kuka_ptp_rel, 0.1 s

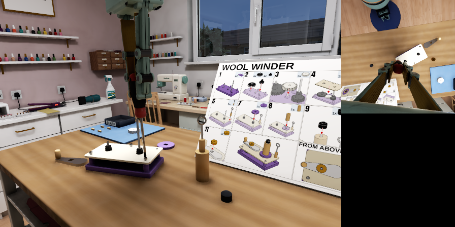R joints -1 21 125 0 34 -152, 604 15 221, 0 0 -100, 44 90 0, 31. Torso joints 160. Base. Camera 208 -296 270, 84 49 -22, 50 -87 -4

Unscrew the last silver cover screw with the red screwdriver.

PTP_REL {A1 0.01, A2 0.10, A3 -0.12, A4 0.01, A5 0.09, A6 8.49}
GRIP(0.3)
